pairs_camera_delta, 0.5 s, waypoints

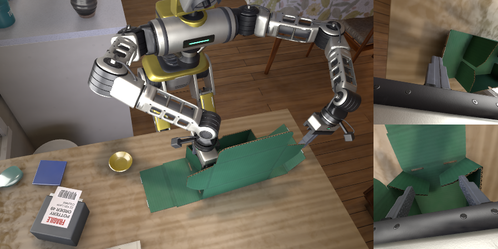R 46 124 983, -5 59 81, -34 -77 54, 85. L 404 67 1061, -41 68 61, -84 -2 -55, 0. Base. Camera 952, 6 -59 -81

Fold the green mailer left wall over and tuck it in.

R: position x=-3 y=+6 z=+10 rotation rx=-0.3 ry=-0.3 rz=-0.1 grip=+1 | L: position x=-40 y=+28 z=+9 rotation rx=-4.1 ry=-6.5 rz=+3.5 grip=+1 | base forward=+0 left=+0 turn_left=+0.0
